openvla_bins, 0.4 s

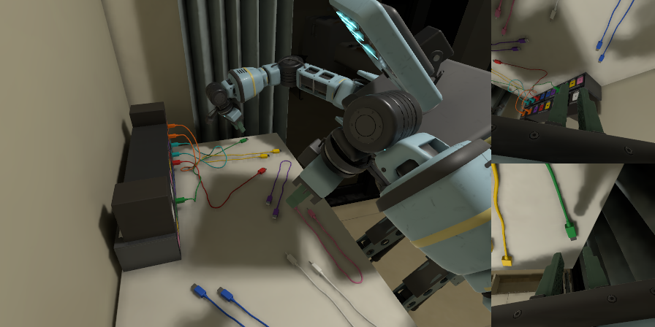R -26 -154 1258, 41 52 75, -62 -44 65, 29. L 92 60 518, -37 54 76, -63 45 -63, 14. Base. Camera 1433, -2 -83 -56

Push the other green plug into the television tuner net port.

134 150 148 128 127 127 66 128 128 128 128 128 128 33 128 128 128
